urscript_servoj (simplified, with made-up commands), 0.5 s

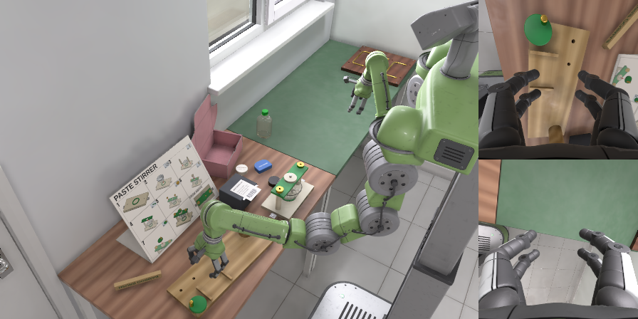R joints 45 -11 48 97 64 -152 91, 386 -500 269, 24 -24 -94, 27 -91 30, 66, tips 19 -41 147, 18 41 147, -18 41 147, -18 -41 146. L joints 29 -3 41 68 140 119 -69, 495 428 124, 16 8 -98, 99 0 16, 60, tips 18 38 147, 18 -37 146, -18 -38 146, -18 38 146. Torso joints 789. Base. Camera -28 1017 1275, 41 -62 -67, -83 -56 0
right: servoj([0.7852, -0.1897, 0.8448, 1.6894, 1.1119, -2.6504, 1.5809])
right: rq_move(121)
right: set_thumb([0.019, -0.041, 0.147])
right: set_index([0.018, 0.041, 0.147])
right: set_middle([-0.018, 0.041, 0.147])
right: set_ring([-0.018, -0.041, 0.146])
left: servoj([0.5142, -0.0454, 0.7144, 1.1952, 2.4509, 2.0715, -1.2047])
left: rq_move(135)
left: set_thumb([0.018, 0.038, 0.147])
left: set_index([0.018, -0.037, 0.146])
left: set_middle([-0.018, -0.038, 0.146])
left: set_ring([-0.018, 0.038, 0.146])
set_torso([0.789])
set_base([0.000, 0.000, 0.0000])

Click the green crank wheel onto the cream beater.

right: servoj([0.7862, -0.1900, 0.8445, 1.6902, 1.1117, -2.6504, 1.5799])
right: set_thumb([0.019, -0.041, 0.146])
right: set_middle([-0.018, 0.042, 0.147])
left: servoj([0.6801, 0.2286, 0.6192, 0.8709, 2.4198, 2.1069, -1.4354])
left: rq_move(134)
left: set_index([0.018, -0.038, 0.146])
